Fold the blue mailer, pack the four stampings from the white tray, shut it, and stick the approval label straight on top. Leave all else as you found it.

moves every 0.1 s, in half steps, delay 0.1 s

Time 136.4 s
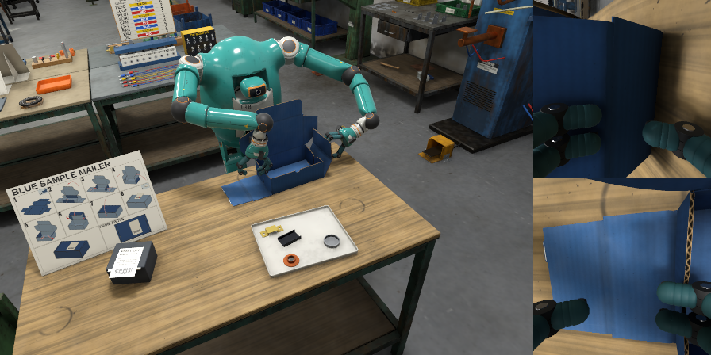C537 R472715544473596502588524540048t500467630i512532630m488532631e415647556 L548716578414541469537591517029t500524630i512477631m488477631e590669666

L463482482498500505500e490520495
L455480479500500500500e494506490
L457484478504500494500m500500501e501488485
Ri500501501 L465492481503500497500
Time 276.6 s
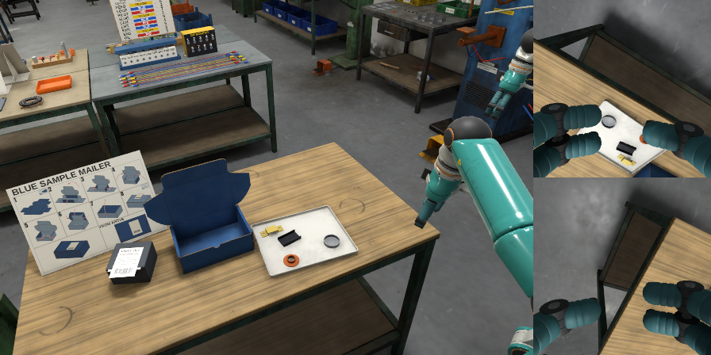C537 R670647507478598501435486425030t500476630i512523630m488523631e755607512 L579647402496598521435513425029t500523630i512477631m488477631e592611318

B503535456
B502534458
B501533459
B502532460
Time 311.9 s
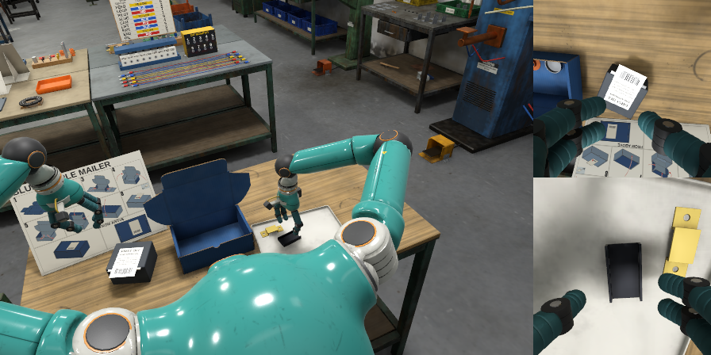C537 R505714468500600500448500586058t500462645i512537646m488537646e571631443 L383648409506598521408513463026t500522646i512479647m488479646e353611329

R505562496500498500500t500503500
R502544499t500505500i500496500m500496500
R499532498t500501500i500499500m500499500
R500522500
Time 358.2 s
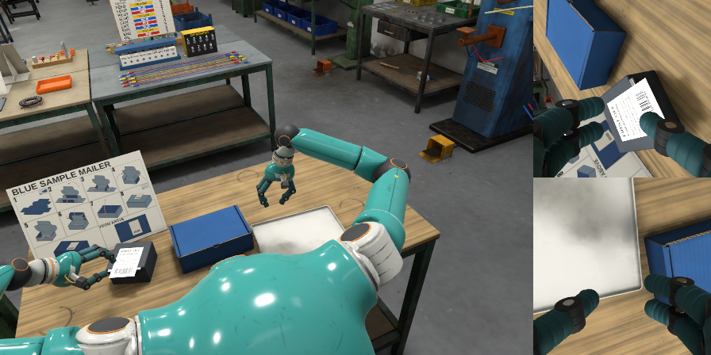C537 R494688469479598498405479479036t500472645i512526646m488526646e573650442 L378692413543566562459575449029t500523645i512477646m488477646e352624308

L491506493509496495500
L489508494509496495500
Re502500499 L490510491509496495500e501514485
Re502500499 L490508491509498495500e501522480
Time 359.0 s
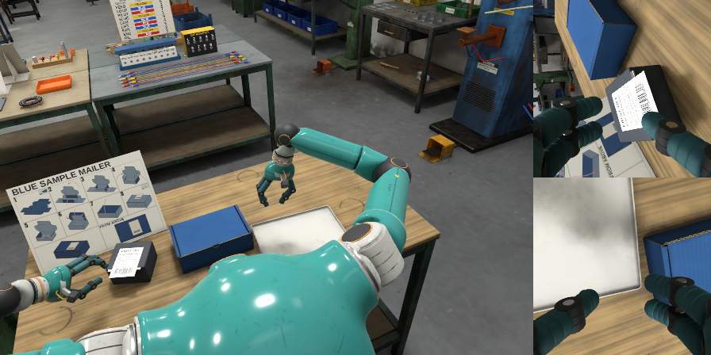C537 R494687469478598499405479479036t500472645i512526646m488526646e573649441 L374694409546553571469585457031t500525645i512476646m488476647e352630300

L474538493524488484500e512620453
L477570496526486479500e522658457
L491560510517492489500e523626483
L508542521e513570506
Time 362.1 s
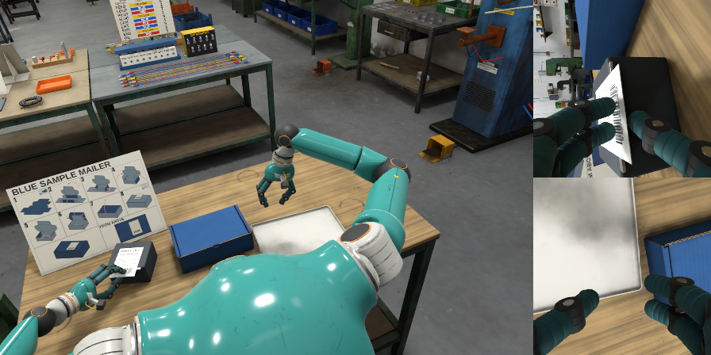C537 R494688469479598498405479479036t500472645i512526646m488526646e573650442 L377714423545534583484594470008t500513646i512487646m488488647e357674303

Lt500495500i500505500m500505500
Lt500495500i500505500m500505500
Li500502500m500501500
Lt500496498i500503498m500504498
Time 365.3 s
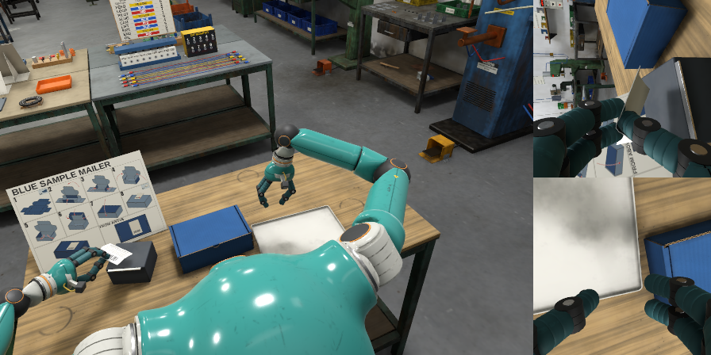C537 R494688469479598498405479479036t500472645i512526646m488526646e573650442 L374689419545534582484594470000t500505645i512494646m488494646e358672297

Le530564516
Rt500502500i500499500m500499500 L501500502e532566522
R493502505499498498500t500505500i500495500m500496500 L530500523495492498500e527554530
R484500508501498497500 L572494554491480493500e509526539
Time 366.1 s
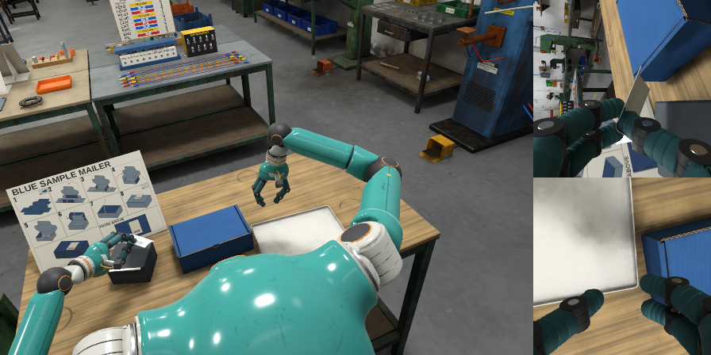C537 R489689471482598498405482476026t500478645i512522646m488522646e565650445 L396687435532538587497592460000t500505645i512494645m488495646e368695319

R476502511502496495500t500511497i500492498m500492498 L599488573489472489500e565550629
R478502510502496495500t500498501i500501501m500499500 L599488573490472491500t500490495i500507497m500508496e579540633
R478504510500496496500i500503501m500502501 L601490573490472491500
R477500513501496497500 L599484573492474490500
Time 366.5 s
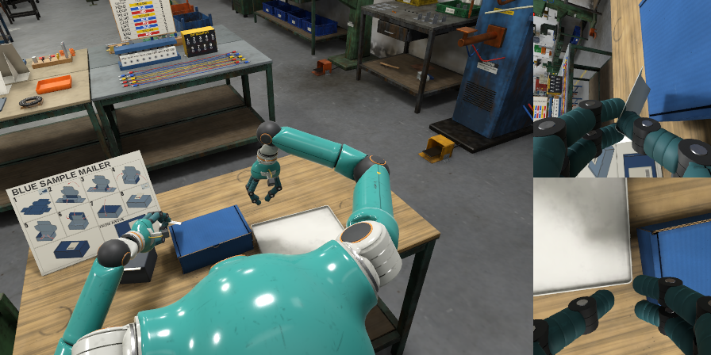C537 R485689473486599498405486473014t500485643i512516645m488517645e560650446 L415685449519543588512589455000t500505644i512495645m488495646e380703341

R477502513500496496500 L596490570489474489500
R476502511502496495500t500499500 L589496564490476491500
R478502510502496495500 L567510541493484494500
R478502510 L537530514497492497500
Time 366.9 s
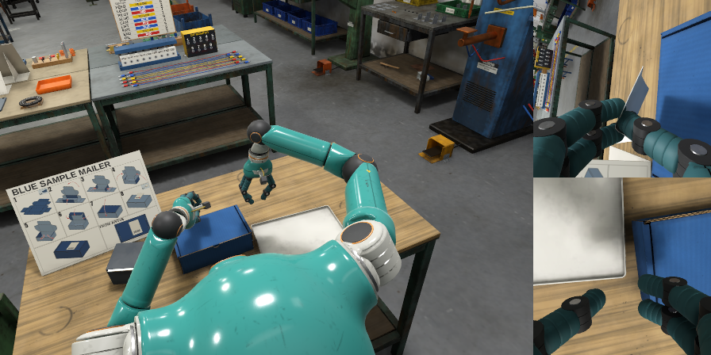C537 R480690476489599498405489470026t500478646i512521646m488521647e553649448 L436683465506548588527584452000t500505644i512495645m488495645e401703366

R476502511501496497500 L520536490499496498500t500491496
R475502512502496495500 L517534476t500494498i500504499m500505498
R476502511502496495500 L516528475
R479502512500496496500 L515526477t500494497
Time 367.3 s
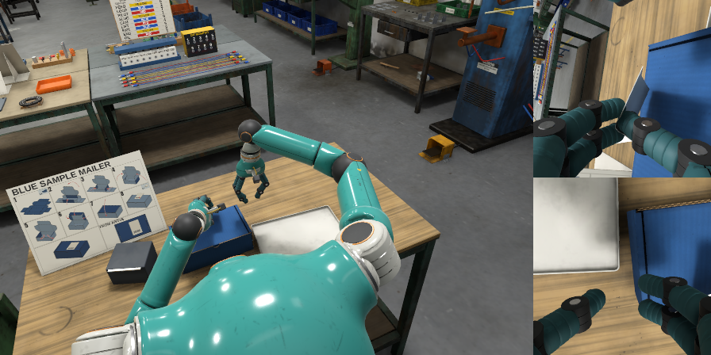C537 R475690479492600499406492467026t500478645i512521646m488521647e545648449 L443690464503549587531582452000t500505644i512495646m488495646e407706365

R479500512500496496500 L514526480i500505498
R476502511502496495500 L514528480
R476502511502496495500 L510528481
R476502511500496496500 L511530483
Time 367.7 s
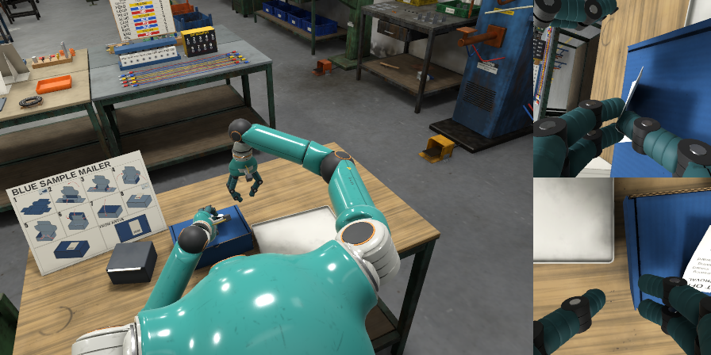C537 R470690482496600499407496464026t500478645i512521646m488521647e538647449 L446696459503549587531582453000t500505645i512495646m488495646e409710359

R477502513501496497500 L510532488
R477502513503496497500 L508532488
R484502508 L503524492
hold
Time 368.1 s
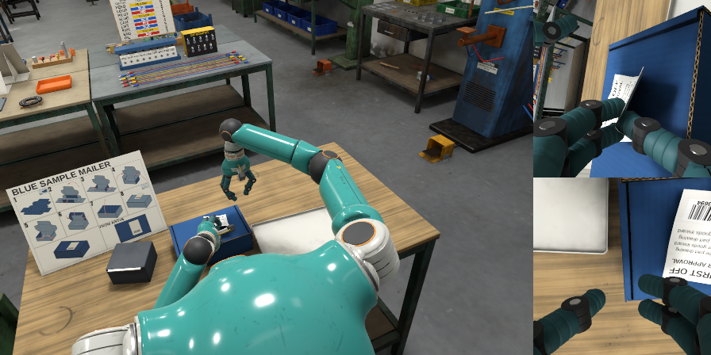C537 R465691484499600500408499461026t500478645i512521646m488521647e530645449 L448702456503549587531582452000t500505645i512495646m488495646e410713353

R501500502500500500500
hold
hold
L497500499500496500500e499500503
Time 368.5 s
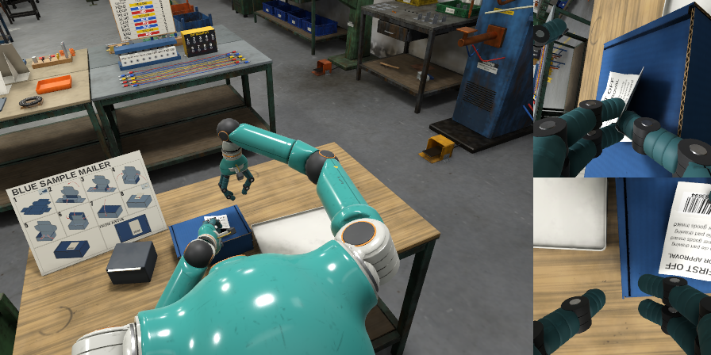C537 R464691485500600500408500461026t500478645i512521646m488521647e529645449 L448704456503549587531582452000t500505645i512495646m488495646e410714353

L494500496500490500500
L492500497500486500500
L494498496500486500500
L492500497500486500500
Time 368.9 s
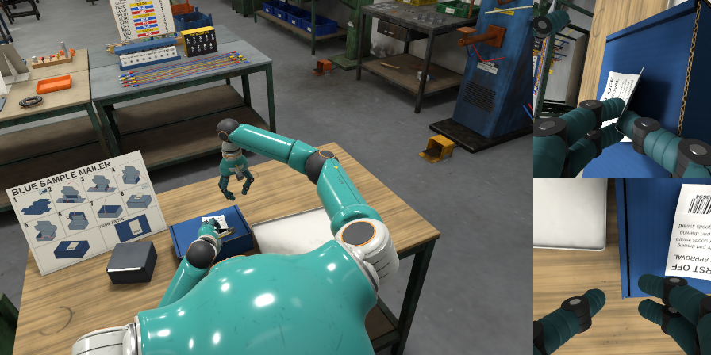C537 R464691485500600500408500461026t500478645i512521646m488521647e529645449 L447704455497549587534582455000t500505645i512495646m488495646e412714353

L492500497500488500500
L495500498500490500500
hold
hold
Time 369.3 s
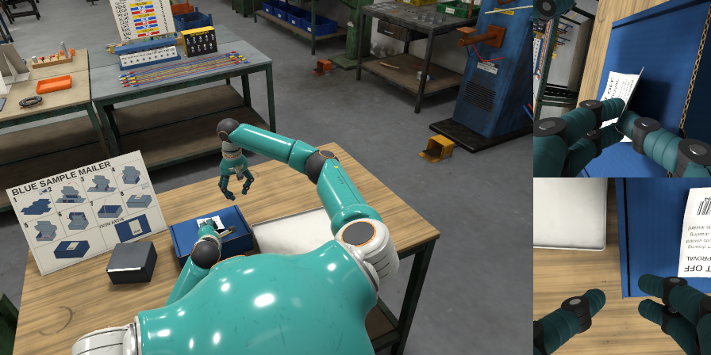C537 R464691485500600500408500461026t500478645i512521646m488521647e529645449 L445703454489549586538582458000t500505645i512495646m488495646e416715353

R459510482
R417522463 L498500501
R399526455
R405528459
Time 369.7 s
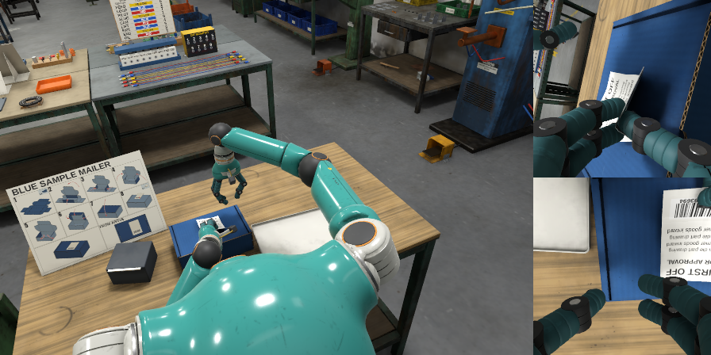C537 R455694481500600500408500461026t500478645i512521646m488521647e521646448 L445704455489549586538582458000t500505645i512495646m488495646e416715353

R430544469
R456556480500498500500
R479556491
R493544498
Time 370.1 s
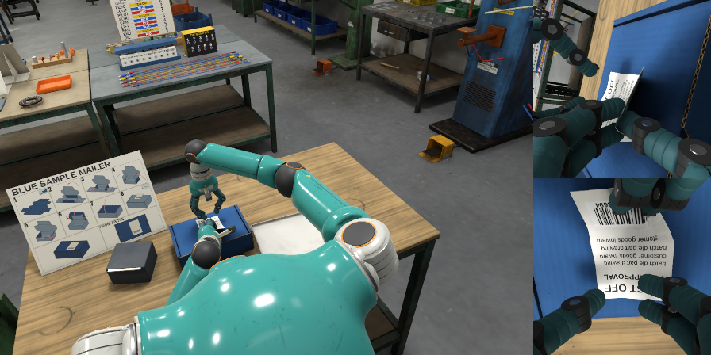C537 R439703474500600500408500461026t500478645i512521646m488521647e507650442 L445704455489549586538582458000t500505645i512495646m488495646e415715353

R500534500
R500524500
Lt500493497i500507497
Lt500491496i500508496
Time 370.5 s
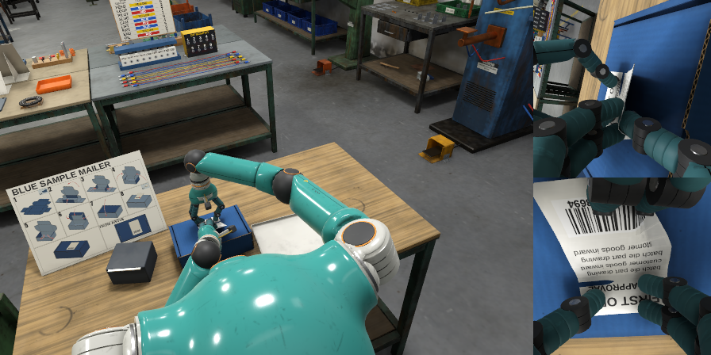C537 R438709473500600500408500460026t500477645i512521646m488520646e506653441 L445703455489549586538582458000t500506645i512494646m488496646e415715353

R503516501m500502501 Lt500490495i500509496m500506498
hold
Ri500501501
Rt500501501 L501498502
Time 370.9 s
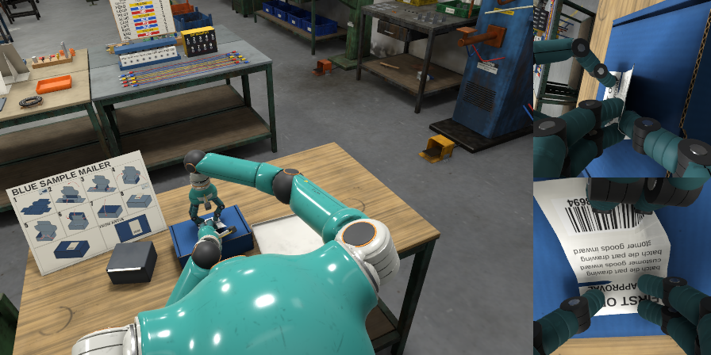C537 R438709473500600500408500460026t500477645i512521646m488520646e506653441 L445704454489549586538582458000t500506645i512494646m488496646e415715352

R502516499t500500501
R505516492t500504499i500497499m500498499
R508518486t500508498i500494499m500494499e517508506
R508522488t500507498
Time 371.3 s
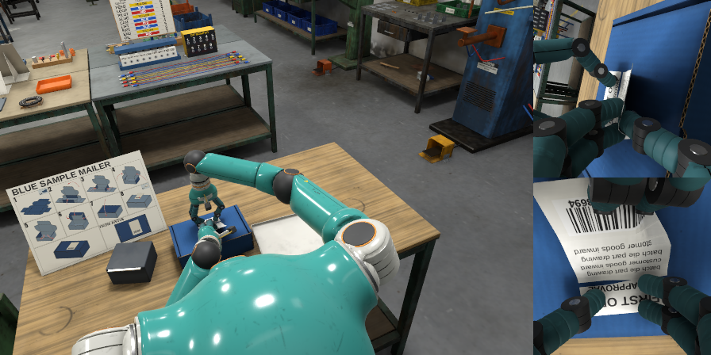C537 R439709473500600501408500460025t500478645i512521646m488520646e507653442 L445704454489549586538582458000t500506645i512494646m488496646e415715352

R505522492m500496500
R507522495t500501500i500499500m500500501
Rt500499501i500501501m500502501
Rt500497501i500502501m500503501
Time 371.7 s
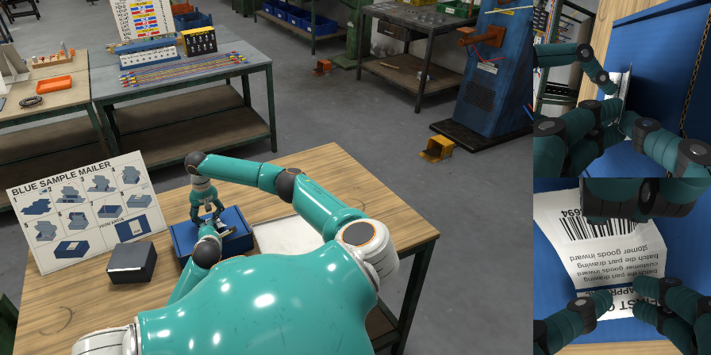C537 R438709472499600501408499461015t500484643i512517645m488516645e508653442 L445704454489549586538582458000t500506645i512494646m488497646e416715353

Rm500503501
R507522495t500495502i500503502m500504502 Lt500492496i500508496m500503498
Lt500497499i500503499m500501500
Lt500501500i500499500m500499500
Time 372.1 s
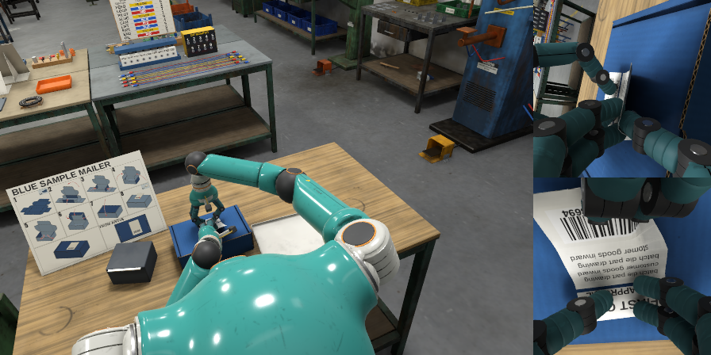C537 R439709472499600501408499461015t500484643i512517644m488516645e508653442 L445704454489549586538582458000t500506645i512494646m488497646e416715353

Lt500502500i500498500m500498500
Lt500504500i500497500m500496500
Ri500504502 Lt500504500i500495500m500495500
Lt500510500i500492500m500489501
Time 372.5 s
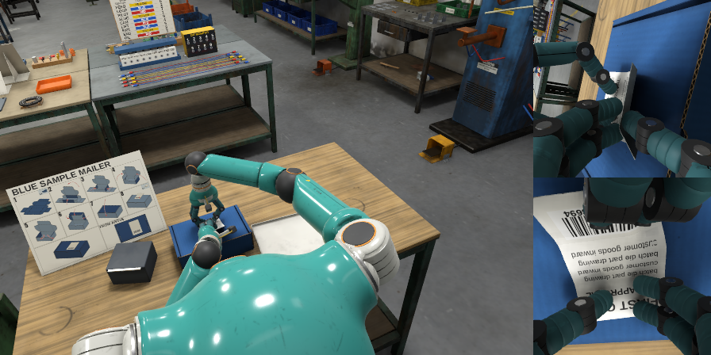C537 R439709472499600501408499461015t500484643i512517645m488516645e508653442 L445704455489549586538582458000t500510645i512491646m488494646e415715353

Lt500511500i500493500
Lt500510500
Lt500507499m500496500
Lt500504500m500498500
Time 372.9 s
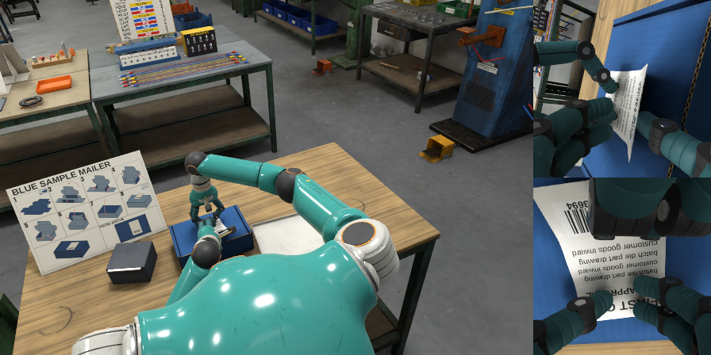C537 R439709472499600501408499460015t500484643i512517645m488516645e508653442 L445704454489549586538582458019t500520645i512484646m488485647e415715353

hold
Lt500500501
L503498497t500499500
L501498491t500498500
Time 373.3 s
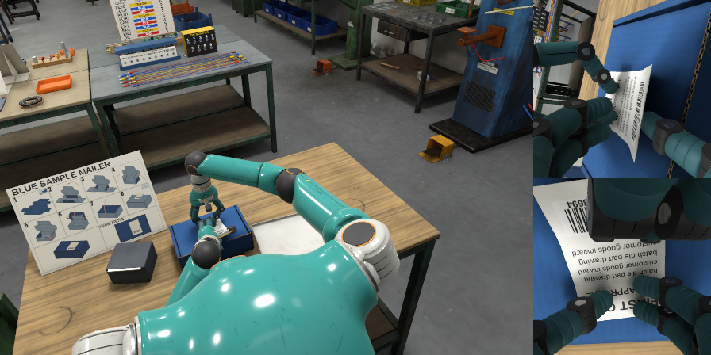C537 R439709472499600501408499460015t500484643i512517645m488516645e508653442 L445703454489549586538582458021t500522645i512484646m488484646e415715353

L501498487t500497500
L504496481t500496499
Rt500495502 L504492477t500495499
L505490474t500495499
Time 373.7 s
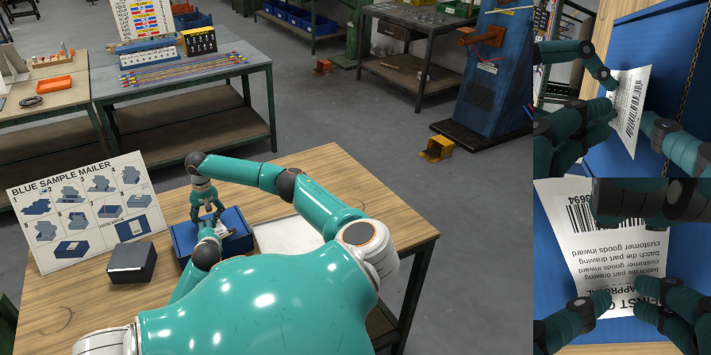C537 R439709471499600500408499460017t500483643i512518645m488516645e508653442 L445703451488549586538583458020t500521646i512484646m488484646e416716351

L506484476t500495498
L506476476t500494498
L500464477
L489454476t500494497e491492514
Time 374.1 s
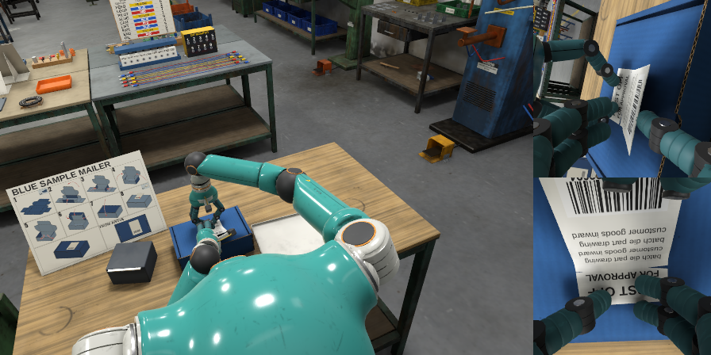C537 R439709471499600500408499460018t500483643i512518645m488517645e508653442 L445699448488549586538583458019t500520647i512484646m488484646e416716351

L467446474t500493497
L444448470
Ri500501502m500501501 L422458465t500496498
Ri500501501m500502501 L410468466498500501500
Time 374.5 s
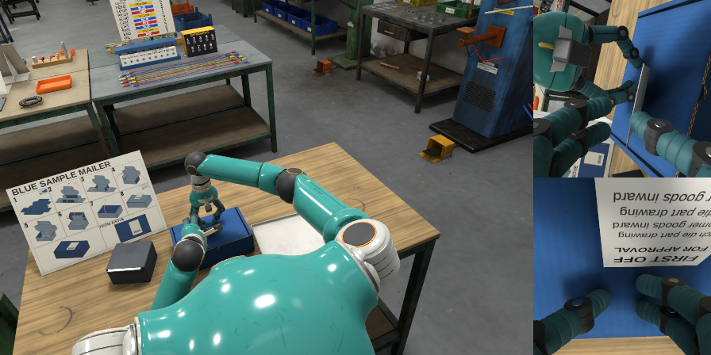C537 R439709471499600501408499460020t500481644i512519646m488518645e508653442 L436689442489549587538583458013t500514644i512484646m488484646e411715352

L405478466t500500499e437492464
L412486465t500501500
L447494480t500502501
L483500496t500503501
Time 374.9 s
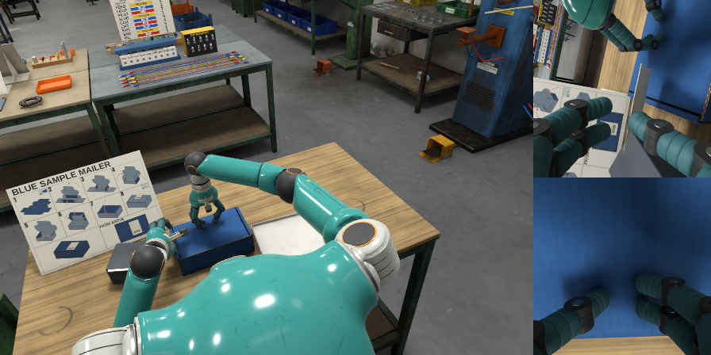C537 R439709471499600501408499460020t500481644i512519646m488518645e508653442 L417684434489549586538583458013t500514643i512484646m488484646e399713344

Lt500503501
Lt500503501
hold
Lt500502501
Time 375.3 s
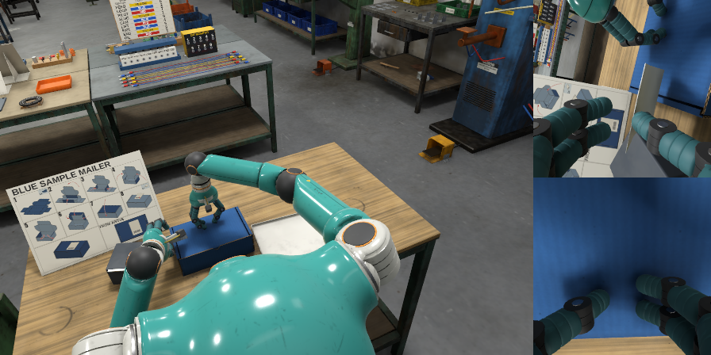C537 R439709471499600501408499460020t500481644i512519646m488518645e508653442 L416684433489549586538583458016t500517645i512484646m488484646e398713343

L498502505
L498502507t500501501
L498502505
hold
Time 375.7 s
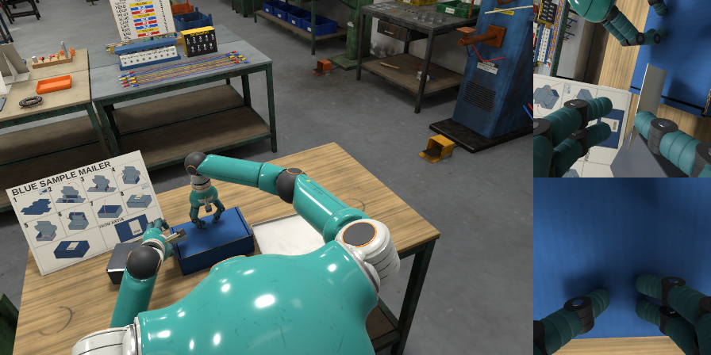C537 R439709471499600501408499460020t500481644i512519646m488518645e508653442 L416684434489549586538583458018t500519646i512484646m488484646e398713343

hold
hold
R505504502 Lt500499500
R508484503
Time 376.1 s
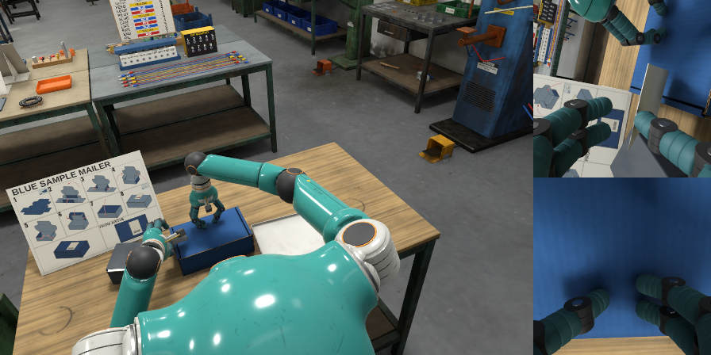C537 R439709471499600500408499460021t500481644i512519646m488518645e508653442 L416684434489549586538583458018t500519646i512484646m488484646e398713343

R516458509
R529440515t500498501i500501500m500501501 L503498501
R550450524m500501500 L503490501
R566468533 L507482506
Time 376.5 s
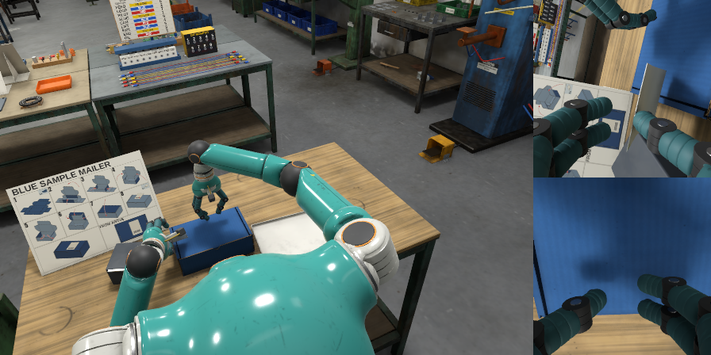C537 R444699474500600501408500460025t500478645i512521647m488521647e511649444 L416683434489549586537583458017t500518646i512484646m488484646e398713344

R574478538498502501500 L519482523499500503500
R577478539 L531486537497498503500t500500499
R574478538499502498500 L539490545499496503500
R569480534 L541496546499496503500
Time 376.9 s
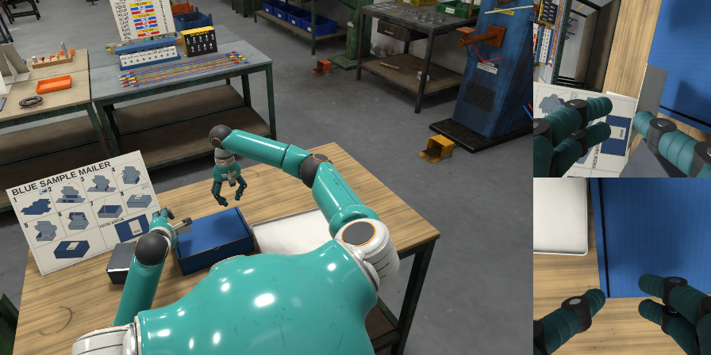C537 R460693482499600500408499461026t500478646i512521647m488521646e525647448 L421679440487550586537583458017t500518646i512484646m488484646e400710353

R542490520 L541502546497496503500
R514498508 L541506546498498505500
L539512547500498504500
L539514545499498503500
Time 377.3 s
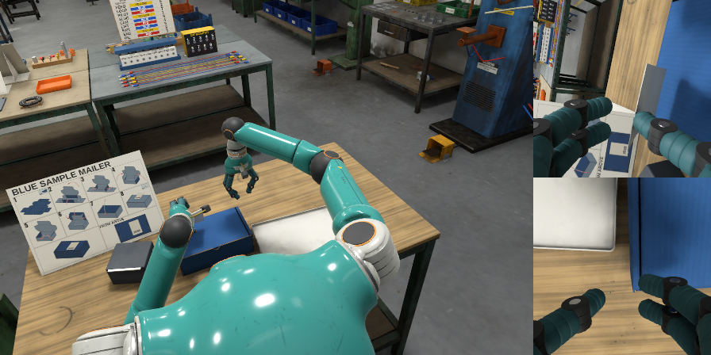C537 R468691486500600500408500462026t500478646i512521647m488521646e532646449 L430679451483550585535584457017t500518645i512484646m488484646e407707364

L537512541499498503500
L534512538499498503500e519486527
L527512530499498503500
L516508520t500500501
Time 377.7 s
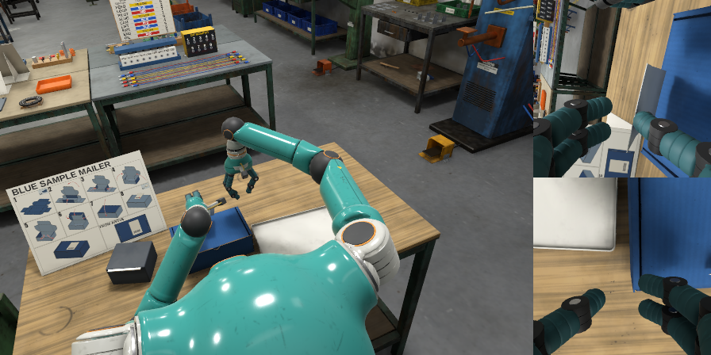C537 R468691486500600500408500462026t500478646i512521647m488521646e531646449 L438682460481551584534584457017t500518645i512484646m488484646e412704370

L510504509
hold
Lt500499500
hold
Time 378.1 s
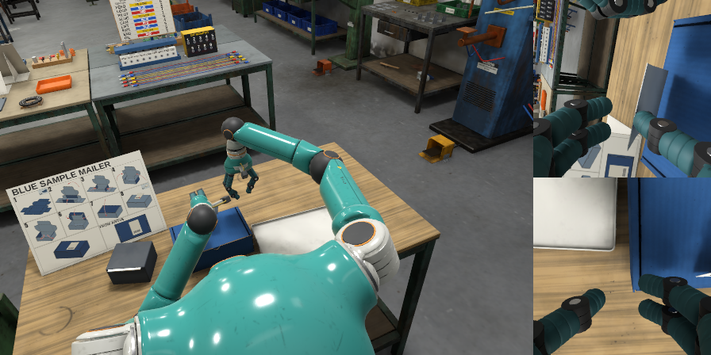C537 R468691486500600500408500462026t500478646i512521647m488521646e531646449 L440682462480550584534584457017t500518646i512484646m488484646e414703372

hold
hold
L499502498
R499502503
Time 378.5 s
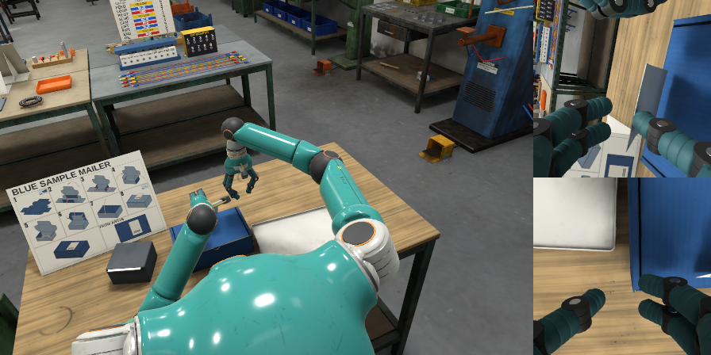C537 R468691486500600500408500462026t500478646i512521647m488521646e531646449 L440682461480551584534584457016t500517646i512484646m488484646e414703372

L499502498
R500502500
hold
hold
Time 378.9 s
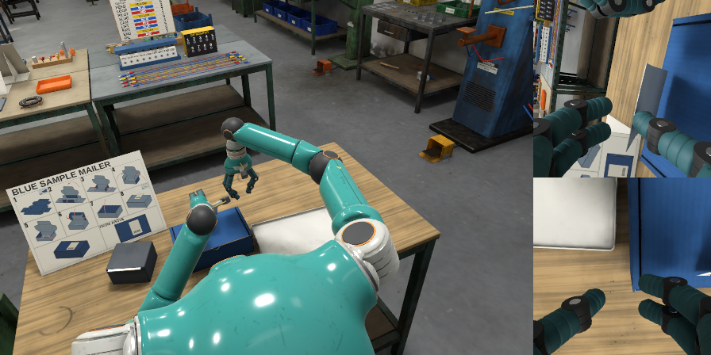C537 R468691486500600500408500462026t500478646i512521647m488521646e531646449 L440683461480551584534584457016t500517646i512484646m488484646e414703372

L500512500t500500499
L501522497
L504526488499500498500
L509524479501500497500t500501500
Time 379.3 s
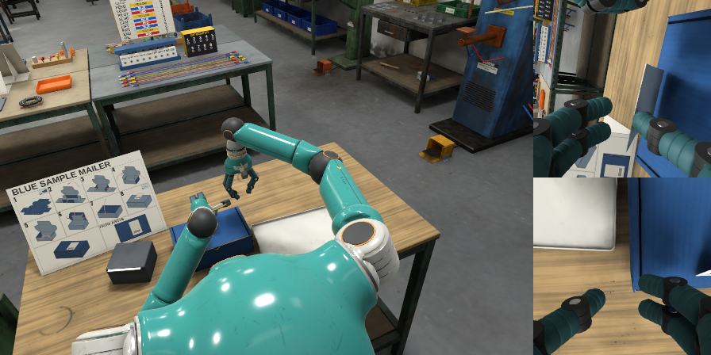C537 R468691486500600500408500462026t500478646i512521647m488521646e531646449 L440686461480551584534584457016t500517645i512484646m488484646e414704370

L510526475
L510530475
L510532477
L507534480t500501501
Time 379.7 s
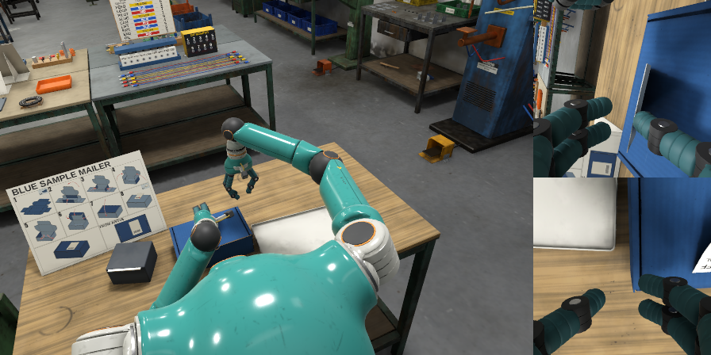C537 R468691486500600500408500462026t500478646i512521647m488521646e531646449 L442692455481551584535584458017t500518645i512484646m488484646e414709364

L506534483
L505532485500502500500
L506528487
L503524490t500499500
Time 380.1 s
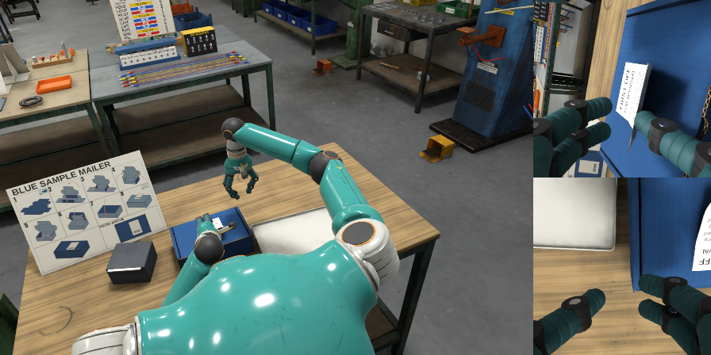C537 R468691486500600500408500462026t500478646i512521647m488521646e531646449 L443699451481550584534584458018t500519646i512484646m488484646e414712358

L502514495e493502492
hold
hold
hold
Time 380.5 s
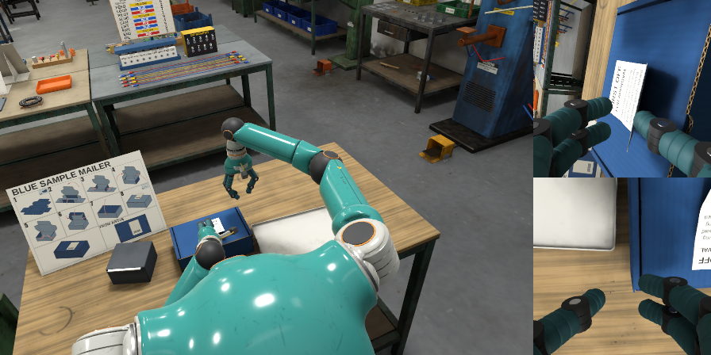C537 R468691486500600500408500462026t500478646i512521647m488521646e531646449 L444701450482550584534584458017t500518646i512484646m488484646e413713355

hold
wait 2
Lt500500499
hold
hold
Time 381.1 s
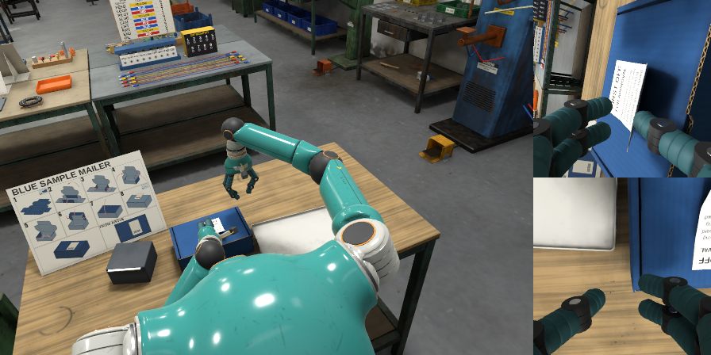C537 R468691486500600500408500462026t500478646i512521647m488521646e531646449 L444701450482550584534584457017t500518645i512484646m488484646e413713355

hold
hold
R460508479492500501500e466496496
R420516460485500501500
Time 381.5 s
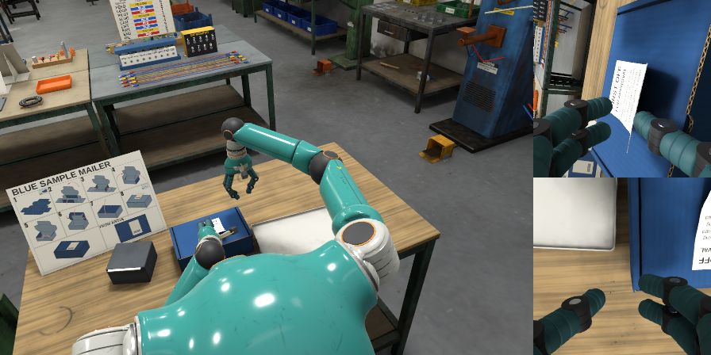C537 R464692484500600497408499462026t500478646i512521647m488521646e528646449 L444701450481550584534584457017t500518645i512484646m488484646e413713355

R407518452483498500500 L498500501t500500501
R409520453483498500500
R420530458485500501500
R435542465487500501500 Lt500499500
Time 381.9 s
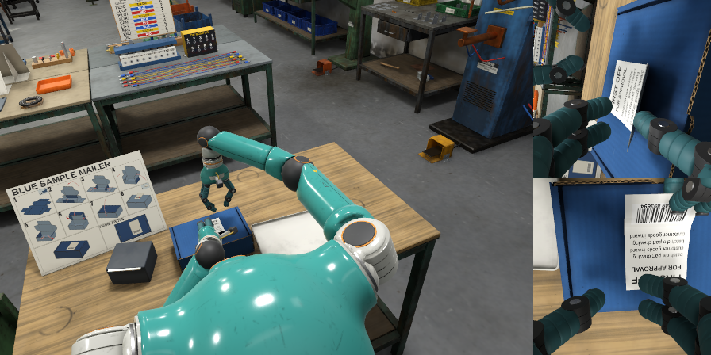C537 R447696475500599486408494461026t500478646i512521647m488521646e513646445 L444701451482550584534584457017t500518646i512484646m488484646e413713355

R462548480492500501500 L500500500
R484546493
R498538501
R500528500
